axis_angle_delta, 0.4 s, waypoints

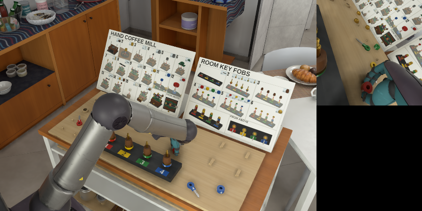R 592 -23 847, 0 0 -100, 65 76 0, 19, tips 15 28 124, 23 62 125, 6 63 125, -10 40 63, -21 39 57. Base. Camera -104 -610 1783, 56 55 -61, 69 -72 -1

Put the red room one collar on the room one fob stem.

position: -0.6 1.0 2.8; gripper: 0.4; thumb: 0.2 1.9 -0.6; index: -0.1 -1.0 -0.3; middle: 0.0 -0.9 -0.3; ring: 0.0 0.0 -0.4; little: 0.0 0.0 -0.3
base: 0.0 0.0 0.0
